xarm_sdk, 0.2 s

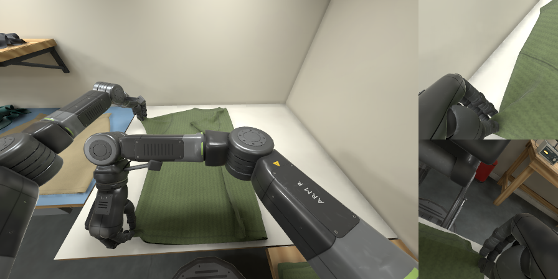R 266 193 52, -4 -4 -100, -99 14 3, 0, tips 16 41 123, 20 56 125, 5 56 125, -12 51 122, -28 53 110. L 764 300 52, 8 5 -100, -98 21 -7, 1, tips 14 -38 126, 21 -54 127, 3 -53 127, -13 -46 122, -27 -49 109. Base. Head -3 35. Camera 160 -2 473, 71 -4 -70, -5 -100 1
right.set_servo_cartesian([265.8, 192.7, 52.4, 178.2, -2.8, -98.1])
right.set_gripper_position(2)
right.move_thumb(15.8, 40.6, 122.7)
right.move_index(20.3, 56.0, 125.0)
right.move_middle(4.5, 55.7, 124.5)
right.move_ring(-12.4, 51.4, 121.9)
right.move_little(-27.6, 52.9, 109.5)
left.set_servo_cartesian([764.1, 300.5, 52.5, -175.9, 3.8, -101.8])
left.set_gripper_position(7)
left.move_thumb(14.3, -37.5, 125.7)
left.move_index(21.5, -54.0, 126.7)
left.move_middle(3.5, -52.7, 127.2)
left.move_ring(-12.8, -46.5, 121.7)
left.move_little(-27.2, -49.3, 109.1)
base.move(0.0, 0.0, 0.0)
head.move(-3.0, 35.4)

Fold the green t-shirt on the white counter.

right.set_servo_cartesian([265.8, 192.7, 52.1, 178.2, -2.9, -98.1])
right.set_gripper_position(0)
right.move_thumb(16.8, 48.6, 119.4)
right.move_index(20.5, 49.4, 122.9)
right.move_middle(4.6, 53.2, 123.4)
right.move_ring(-12.4, 52.0, 121.9)
right.move_little(-27.5, 52.9, 109.5)
left.set_servo_cartesian([764.7, 298.8, 64.6, -175.4, 3.9, -102.7])
left.set_gripper_position(0)
left.move_thumb(17.1, -61.4, 117.0)
left.move_index(20.0, -40.6, 121.1)
left.move_middle(4.0, -44.8, 123.0)
left.move_ring(-12.8, -47.1, 121.6)
left.move_little(-27.6, -49.5, 109.0)
head.move(-2.9, 35.5)
